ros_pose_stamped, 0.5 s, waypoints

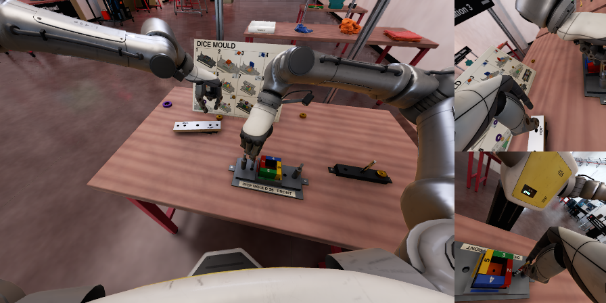R 416 -124 101, -3 2 -100, -75 66 3, 0, tips 17 40 134, 17 61 135, 7 49 68, -11 46 60. L 604 1 152, 0 0 -100, -40 91 0, 11, tips 15 -31 135, 16 -70 136, 7 -47 80, -11 -43 71. Base. Camera 133 -9 466, 64 -7 -77, -10 -99 0
right_pose: {position: {x: 0.4165, y: -0.1235, z: 0.1012}, orientation: {x: 0.413, y: -0.911, z: -0.014, w: 0.010}}
right_gripper: {position: 0.0000}
right_thumb: {thumb_x: 0.0169, thumb_y: 0.0403, thumb_z: 0.1337}
right_index: {index_x: 0.0172, index_y: 0.0614, index_z: 0.1354}
right_middle: {middle_x: 0.0073, middle_y: 0.0488, middle_z: 0.0680}
right_ring: {ring_x: -0.0107, ring_y: 0.0462, ring_z: 0.0604}
left_pose: {position: {x: 0.6039, y: 0.0009, z: 0.1524}, orientation: {x: 0.206, y: -0.978, z: 0.000, w: 0.001}}
left_gripper: {position: 0.0110}
left_thumb: {thumb_x: 0.0153, thumb_y: -0.0313, thumb_z: 0.1346}
left_index: {index_x: 0.0162, index_y: -0.0703, index_z: 0.1359}
left_middle: {middle_x: 0.0068, middle_y: -0.0466, middle_z: 0.0798}
left_ring: {ring_x: -0.0105, ring_y: -0.0434, ring_z: 0.0713}
base: {forward: 0.0000, left: 0.0000, turn_left: 0.000}

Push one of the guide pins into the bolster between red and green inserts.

right_pose: {position: {x: 0.4163, y: -0.1235, z: 0.0896}, orientation: {x: 0.413, y: -0.910, z: -0.014, w: 0.009}}
right_thumb: {thumb_x: 0.0188, thumb_y: 0.0507, thumb_z: 0.1301}
right_index: {index_x: 0.0191, index_y: 0.0518, index_z: 0.1320}
right_middle: {middle_x: 0.0072, middle_y: 0.0488, middle_z: 0.0678}
right_ring: {ring_x: -0.0107, ring_y: 0.0462, ring_z: 0.0603}
left_pose: {position: {x: 0.6040, y: 0.0011, z: 0.1524}, orientation: {x: 0.206, y: -0.978, z: -0.001, w: 0.001}}
left_gripper: {position: 0.0105}
left_thumb: {thumb_x: 0.0147, thumb_y: -0.0315, thumb_z: 0.1346}
left_index: {index_x: 0.0160, index_y: -0.0699, index_z: 0.1358}
left_middle: {middle_x: 0.0067, middle_y: -0.0463, middle_z: 0.0797}
left_ring: {ring_x: -0.0105, ring_y: -0.0434, ring_z: 0.0711}
base: {forward: 0.0000, left: 0.0001, turn_left: 0.000}
